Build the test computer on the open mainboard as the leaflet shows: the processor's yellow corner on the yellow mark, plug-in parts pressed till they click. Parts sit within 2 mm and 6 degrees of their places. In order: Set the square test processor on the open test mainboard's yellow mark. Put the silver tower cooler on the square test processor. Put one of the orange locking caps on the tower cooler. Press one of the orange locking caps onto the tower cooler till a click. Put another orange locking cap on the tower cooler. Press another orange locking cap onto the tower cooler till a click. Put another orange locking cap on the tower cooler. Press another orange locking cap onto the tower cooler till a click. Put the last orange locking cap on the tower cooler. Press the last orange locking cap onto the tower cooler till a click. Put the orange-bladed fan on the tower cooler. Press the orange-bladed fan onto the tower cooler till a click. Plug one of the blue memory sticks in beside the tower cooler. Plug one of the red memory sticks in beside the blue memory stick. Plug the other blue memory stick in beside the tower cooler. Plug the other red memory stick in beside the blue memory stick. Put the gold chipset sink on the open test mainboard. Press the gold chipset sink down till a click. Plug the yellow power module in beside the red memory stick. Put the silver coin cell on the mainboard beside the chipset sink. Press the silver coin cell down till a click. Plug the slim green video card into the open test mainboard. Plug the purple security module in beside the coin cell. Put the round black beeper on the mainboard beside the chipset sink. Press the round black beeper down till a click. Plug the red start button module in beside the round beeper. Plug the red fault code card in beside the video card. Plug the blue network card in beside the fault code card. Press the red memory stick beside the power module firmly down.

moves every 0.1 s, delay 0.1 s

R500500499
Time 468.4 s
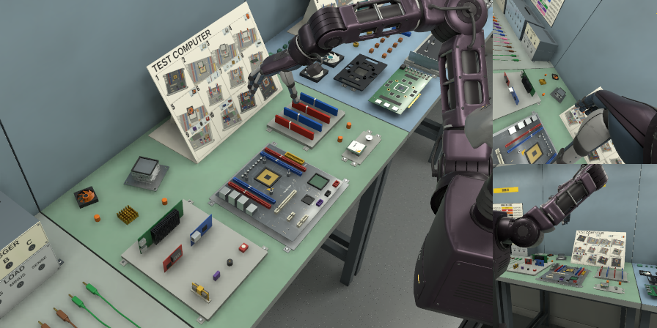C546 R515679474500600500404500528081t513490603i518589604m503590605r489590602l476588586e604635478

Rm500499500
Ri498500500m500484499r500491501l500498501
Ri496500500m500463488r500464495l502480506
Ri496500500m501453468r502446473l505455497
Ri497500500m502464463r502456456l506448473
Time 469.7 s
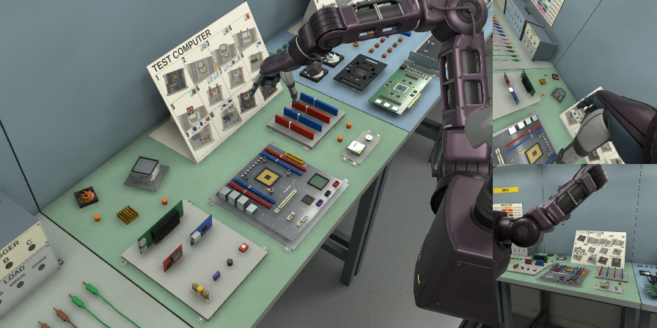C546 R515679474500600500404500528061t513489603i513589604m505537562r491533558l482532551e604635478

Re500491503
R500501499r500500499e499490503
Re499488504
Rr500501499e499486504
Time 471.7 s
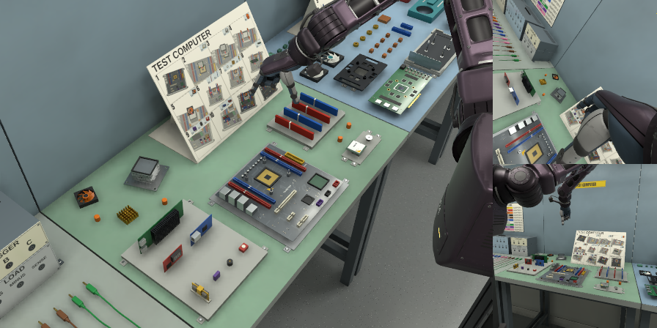C546 R514679474500600500404500528061t513489603i513589604m505537562r491534556l482532550e596608484

hold
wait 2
R500500499
R503505499500501499500e502507506
R507514499499502498500e504520513
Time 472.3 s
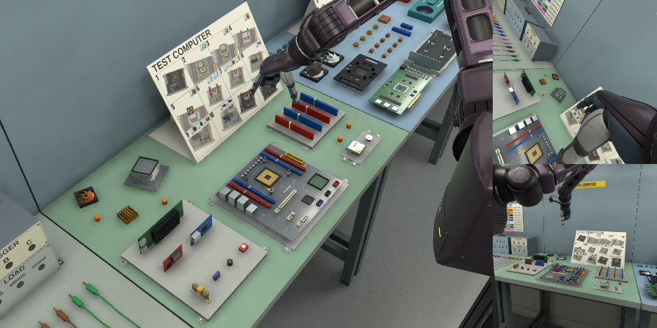C546 R515679474500600500404500528061t513489603i513589604m505537562r491534556l482532550e596607484

R512525501498504498500e507534519
R516532505498508499500e514547523
R520532511499512500500e520553522
R524528516501514500500e526554518
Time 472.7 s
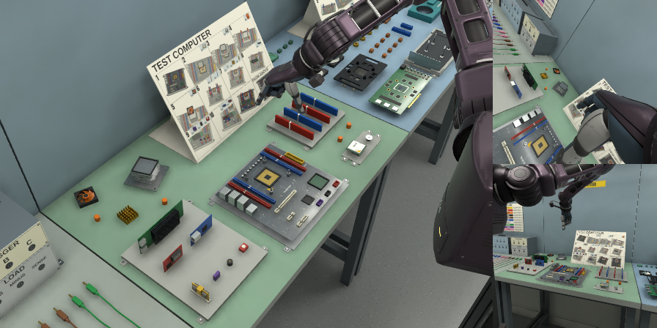C546 R519689475502600498406503534061t513489603i513589604m505537562r491534556l482532550e599620491

R525523519502516501500e528549512
R523517518502515502500e527538506
R516510513502511501500e518524502
R507504505
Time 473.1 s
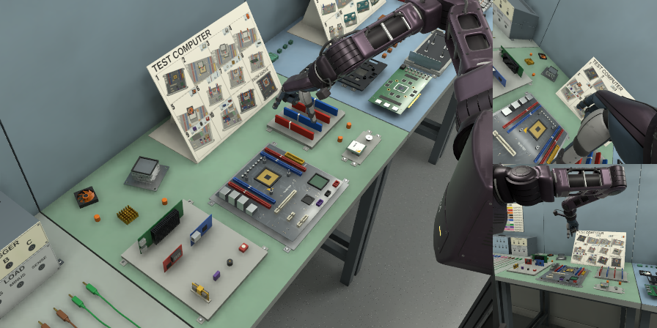C546 R529699483500600499416501554061t513489603i513589604m505537562r491534556l482532550e610639497

R501501500501501500500
hold
hold
hold
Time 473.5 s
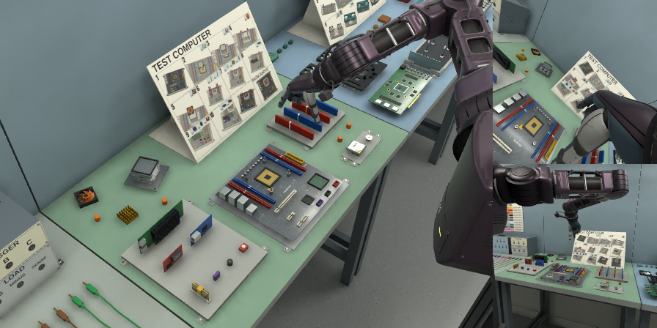C546 R531700485500600500418500557061t513489603i513589604m505537562r491534556l482532550e612642497

hold
hold
R500499498
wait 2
R509509504t500502501i500498501
R520519511t500509500i499491499
R530529518t500512496i500489497
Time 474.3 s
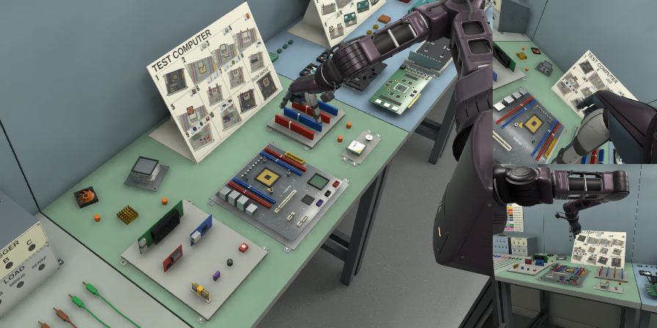C546 R533702486500600500418500557059t513490603i513588604m505537562r491534556l482532550e613643497

R537534522t500512494i500488491
R541538525500501500500i500496494
R541539525i500497495
R541539525e543543467
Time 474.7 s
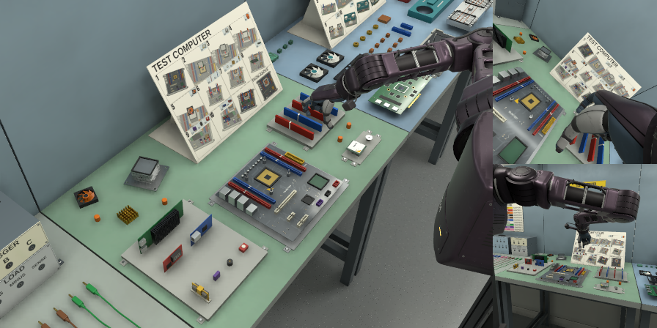C546 R548717496500600500418500558032t517511604i513574598m505537562r491534556l482532550e632663491

R541540525t499495490e537536466
R542541526t500506496i501490498m500500499r500500499l501501499e531531466
R541540526t500495502i500501500m499500500r500499500e524520472
R538537524t499498498m500500501r500499500e517511480
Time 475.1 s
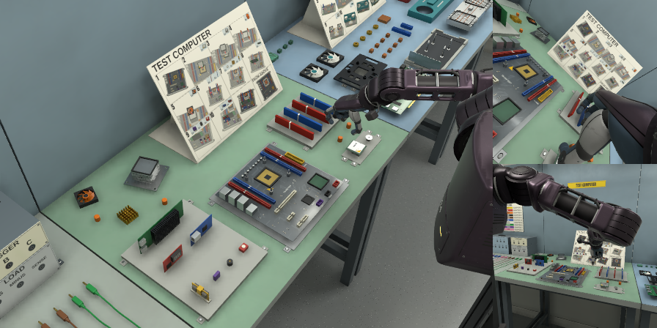C546 R566733507500600499418500558031t513509599i513569595m505537562r491534555l482533550e648678478

R533534521t500505497i500496500m500500499r500500499e511511484
R522530514t501520494i502482496m501500497r500500498l500500498e505512488
R512525507t502526495i503476493m500500497r500500497
R504515502t499492498i499509501m500500501r500500501l500500501
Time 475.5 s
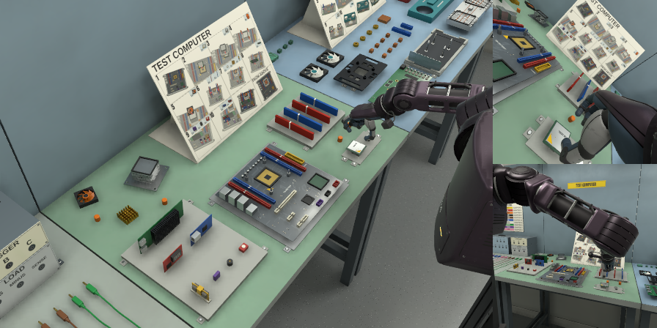C546 R578747514500600500418500558018t514517596i514560594m505537560r492533554l482533548e653683470

hold
hold
Rm500500501
hold
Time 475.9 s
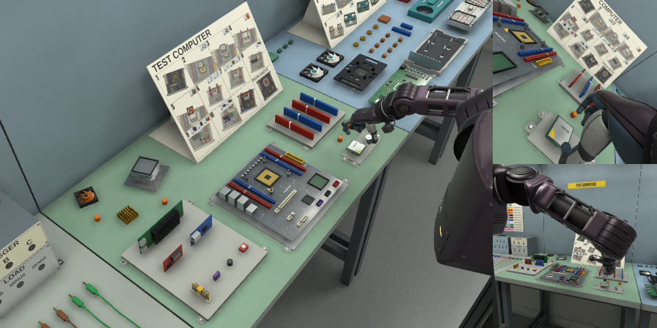C546 R579750515500600500418500558036t512506595i513573596m505537562r492534555l482533550e653685470

hold
hold
R498500500
hold
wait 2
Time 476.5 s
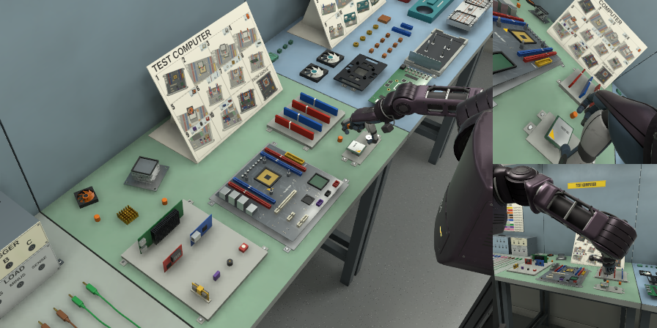C546 R578750515500600500418500558037t512505595i513573596m505537562r492534556l482533550e652685470

R499506498t500504496i500496496
R500513498t501510500i501490499m500500499r500500499l500500499
R500517499t500502498i500497496m500500501r500501500l500499500
R499516499t501506498i501495498m500500499
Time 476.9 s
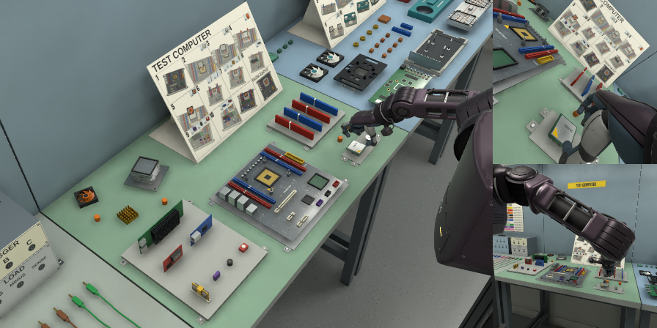C546 R579752515500600500418500558031t512509593i513569594m505537562r492534555l482533550e652686469

R499513499t501515496i502486494m500500498r500500498l500500499
R499510499t500499498i500502499m500501500r500499500l501500500
R499506498m500500501
R499502499t499490500r500500501l500500501
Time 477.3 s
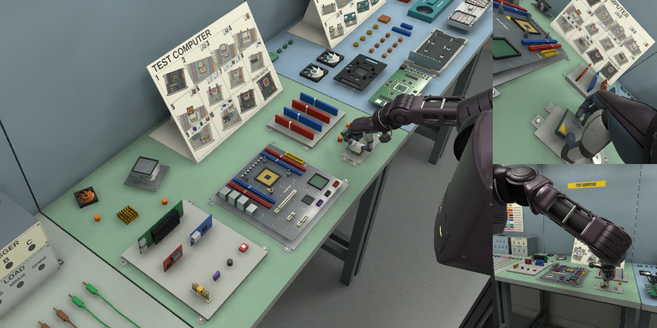C546 R579758515500600500418500558016t513519591i514559590m505537561r492534554l482533549e650689469

Rt499492500
Rt500496500
hold
Rt501505499i500495500
hold
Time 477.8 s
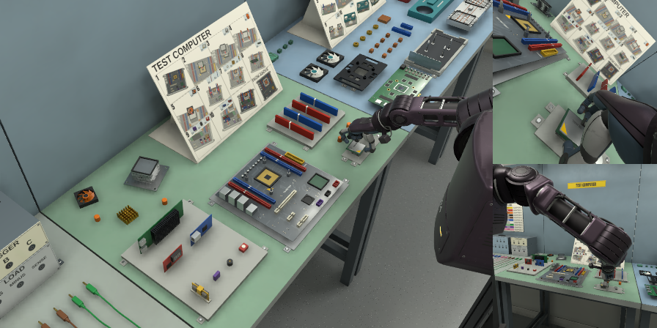C546 R578759515500600500418500558031t512509591i513569591m505537562r492534555l482533550e650689469

Ri501495500
Rt501504500i501495500
Rt501504500i501495500
Ri500495500
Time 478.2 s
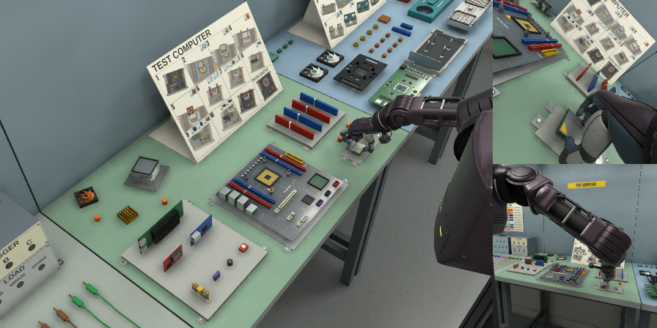C546 R579759515500600500418500558023t513514590i514563591m505537562r492534555l482533550e650689469

Rt500499500i500499500
Rt499502500i500497499m500500499r500500499l501500499
Rt500503499i501496498m500500497r500500498l501500498
Rt500505499i501495498r500500497
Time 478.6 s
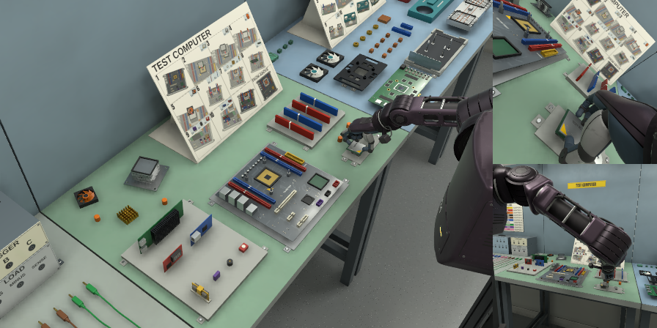C546 R579759515500600500418500558022t514514591i514561592m505537562r492534555l482533550e650689469

Rm500500497l500500498
R499499499t500505499i501493498m500500497r500500498l500500498
R499498499t500506499i501492498r500500498l500500498
Rt500507498m500500497r500500498
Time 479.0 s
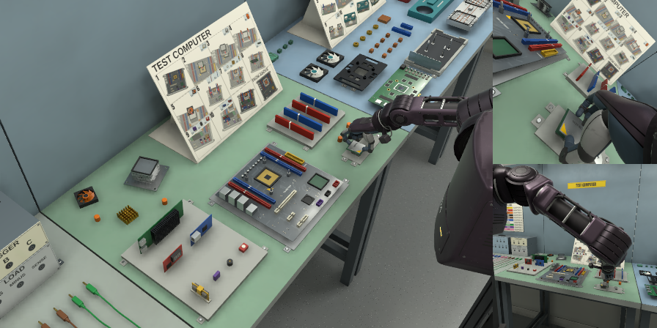C546 R579759515500600500418500558021t514515591i514561592m505537558r492534552l482533547e650689469

R497490498r500500498l501501498
R492477496
R479471490i501492497m500500498r500500498l500501498
R461474482500501500500
